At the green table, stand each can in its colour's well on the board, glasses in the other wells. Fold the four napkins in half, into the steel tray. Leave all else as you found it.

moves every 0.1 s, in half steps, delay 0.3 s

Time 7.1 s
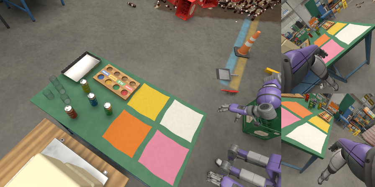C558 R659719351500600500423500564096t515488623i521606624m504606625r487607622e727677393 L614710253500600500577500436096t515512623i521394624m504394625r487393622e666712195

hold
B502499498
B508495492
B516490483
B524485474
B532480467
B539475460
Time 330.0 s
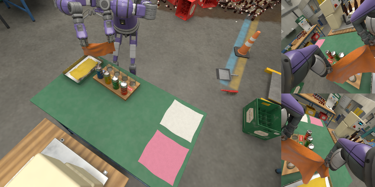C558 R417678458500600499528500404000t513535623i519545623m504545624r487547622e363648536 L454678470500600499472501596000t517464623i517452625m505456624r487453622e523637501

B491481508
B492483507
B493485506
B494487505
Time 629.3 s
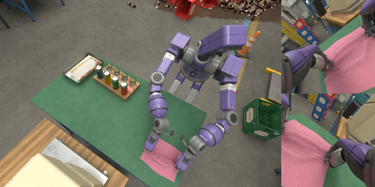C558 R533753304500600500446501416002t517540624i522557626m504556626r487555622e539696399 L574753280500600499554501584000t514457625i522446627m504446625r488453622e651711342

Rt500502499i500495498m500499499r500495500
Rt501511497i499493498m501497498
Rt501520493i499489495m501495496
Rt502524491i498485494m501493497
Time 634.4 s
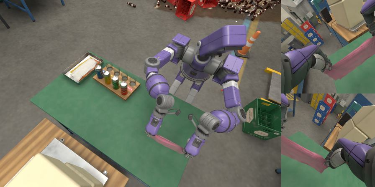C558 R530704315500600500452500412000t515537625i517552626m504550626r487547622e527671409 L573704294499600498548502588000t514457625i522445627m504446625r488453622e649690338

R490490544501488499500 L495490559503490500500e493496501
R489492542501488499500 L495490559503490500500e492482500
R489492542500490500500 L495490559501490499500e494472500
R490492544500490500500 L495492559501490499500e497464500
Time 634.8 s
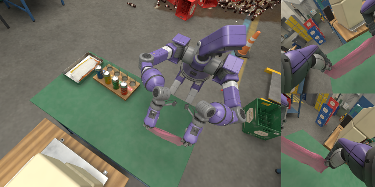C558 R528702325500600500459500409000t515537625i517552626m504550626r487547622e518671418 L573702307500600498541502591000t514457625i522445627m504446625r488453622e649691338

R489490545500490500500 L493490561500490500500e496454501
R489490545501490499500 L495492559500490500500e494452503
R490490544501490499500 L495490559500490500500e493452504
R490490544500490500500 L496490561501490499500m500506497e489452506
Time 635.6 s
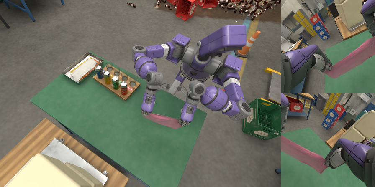C558 R523698344500600500473500404000t515537625i517552626m504550626r487547622e507672436 L570698333500600498526501597000t514457625i522445627m504446625r488453622e646675339

R493492530500492500500 L494492542501494499500e485460516
R497494520 L497494528500496500500e490468513
R497498514500498500500 L499496518500496500500e493476510
R499498507501498501500 L499498510e497486506
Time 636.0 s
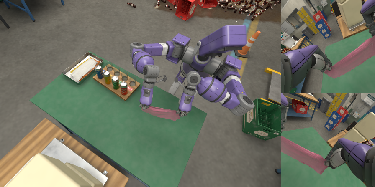C558 R521696353500600500481500402000t515537625i517551626m504550626r487547622e504673444 L569696346500600499519501598000t514457625i522445627m504446625r488453622e642664343

hold
hold
hold
hold
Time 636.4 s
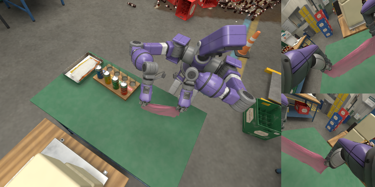C558 R521695356500600500483500401000t515537625i517551626m504550626r487547622e503673447 L569695351500600499516501599000t514457625i522445627m504446625r488453622e641659345

hold
hold
R500494500 L501496501e496512496
R500480500e501504493 L501480501e487520493
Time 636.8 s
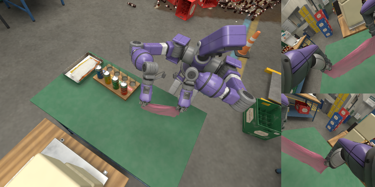C558 R521695356500600501483501401000t515537625i517551626m504550626r487547622e503673447 L569695351500600499516501599000t514457625i522445627m504446625r488453622e641659345

R500462500497500500500e503496489 L499462501e487504496
R499450501e504478493 L500450500499500501500e494476503
R500444503e508466491 L501446501e501462507
R501448501e508468491 L501450501e500462508
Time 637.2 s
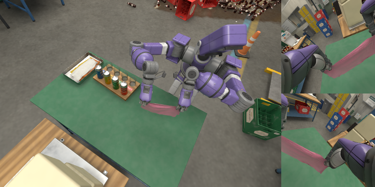C558 R521693357500600501483501401000t515537625i517551626m504550626r487547622e503673446 L569693351500600499516501599000t514457625i522445627m504446625r488453622e639661344

R500462500e508472494 L500462500e500470506
R499470499e507472499 L499468499e501470507
R500484497e507476501 L499482499501500499500e503474506
R500500497503500500500e504494499 L499500499
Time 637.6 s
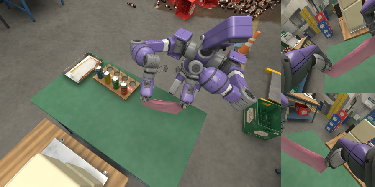C558 R521681357500600500483500401000t515537625i517551626m504550626r487547622e505667445 L569682351499600498516502599000t514457625i522445627m504446625r488453622e639654345

hold
hold
hold
hold
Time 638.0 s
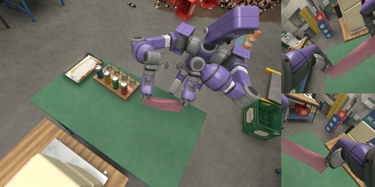C558 R521677356500600500483500401000t515537625i517551626m504550626r487547622e506662445 L569677351500600499517501599000t514457625i522445627m504446625r488453622e639649346

hold
R500500500
hold
hold
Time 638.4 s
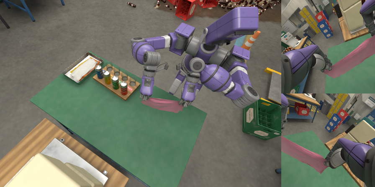C558 R521678356500600501483501401000t515537625i517551626m504550626r487547622e506663444 L569678351500600499516501599000t514457625i522445627m504446625r488453622e639650346

hold
hold
hold
hold
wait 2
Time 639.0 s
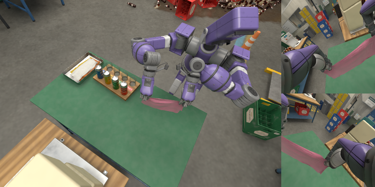C558 R521678356500600501483501401000t515537625i517551626m504550626r487547622e506663444 L568678351500600499516501599000t514457625i522445627m504446625r488453622e639650346

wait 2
B499499500
B499497501
B498495502
B497493503
B496491503
B496489503
B495488504
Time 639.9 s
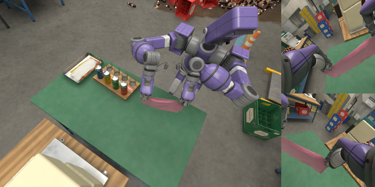C558 R520678357500600501484501401000t515537625i517551626m504550626r487547622e505663445 L568678352500600499516501599000t514457625i522445627m504446625r488453622e639650347

B495487504
B494485505
B493484505
B492482506
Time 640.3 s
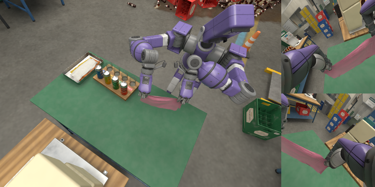C558 R518678360500600501485501401000t515537625i517551626m504550626r487547622e503663448 L566678355500600499515501599000t514457625i522445627m504446625r488453622e637650351

B492481507
B492479507
B491477507
B490476508
